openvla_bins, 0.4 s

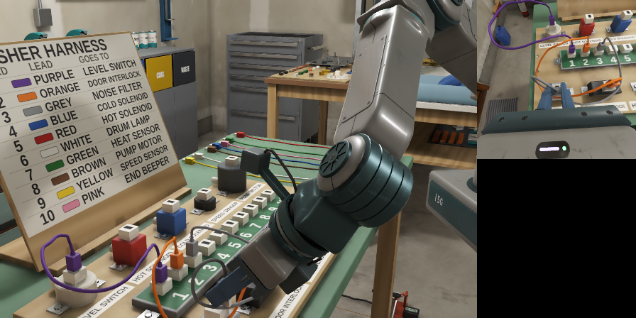R -18 153 599, -61 60 52, 45 -28 85, 16. Base. Camera 417, 0 -95 -30

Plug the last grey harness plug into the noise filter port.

129 118 128 128 128 128 18 128 128 128
